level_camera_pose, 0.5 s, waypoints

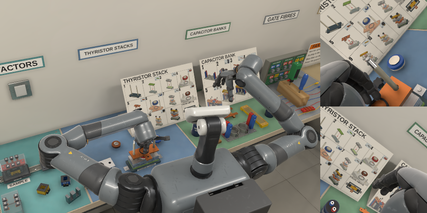R 344 805 1151, 0 100 0, -39 0 92, 96, tips 17 -13 122, 29 106 123, 6 107 125, -18 107 121. L 5 1026 990, 1 100 1, 17 1 -99, 24, tips 14 -28 124, 25 -66 125, 6 -71 124, -13 -42 58. Base. Camera 1126, 4 62 78, 100 -7 0
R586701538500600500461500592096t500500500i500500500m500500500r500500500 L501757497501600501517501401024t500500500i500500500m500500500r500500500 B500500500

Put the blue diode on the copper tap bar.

L501756497501600501517501401044t502512500i501489500m500494500r500501508
